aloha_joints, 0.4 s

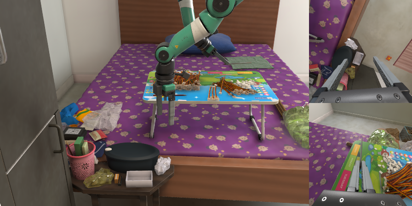R joints -89 -62 84 88 -47 30, -181 -330 807, -72 26 -64, 34 94 0, 6. L joints -34 43 12 0 -55 34, 335 -24 759, 0 0 -100, 0 100 0, 80. Torso joints 369. Base. Camera 807 873 1281, -39 -82 -42, -90 44 -2
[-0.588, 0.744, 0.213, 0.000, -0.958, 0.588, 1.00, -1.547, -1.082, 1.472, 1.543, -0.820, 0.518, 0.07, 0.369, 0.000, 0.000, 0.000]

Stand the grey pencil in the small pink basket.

[-0.582, 0.731, 0.249, -0.002, -0.978, 0.583, 1.00, -1.559, -1.079, 1.473, 1.551, -0.813, 0.521, 0.00, 0.369, 0.019, 0.010, 0.036]
